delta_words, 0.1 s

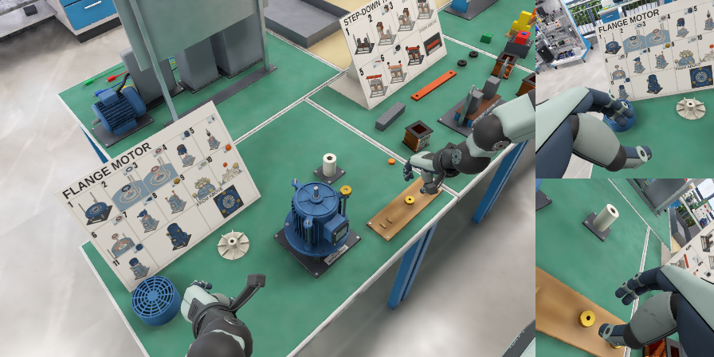R 291 803 622, -1 100 -1, -45 0 89, 36, tips 12 15 104, 20 63 106, 5 64 105, -9 34 55. L -153 673 293, 21 86 47, 91 0 -41, 38, tips 13 -14 104, 20 -65 106, 5 -65 106, -8 -34 56. Base. Camera 902, -7 77 64, 100 10 0

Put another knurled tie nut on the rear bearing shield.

R right 8 down 12 away 3 ccw 2 tipright 1t500500501i500500500m500500500r500500500 L right 0 close 1t500500500i500500500m500500500r500500500 B500500500
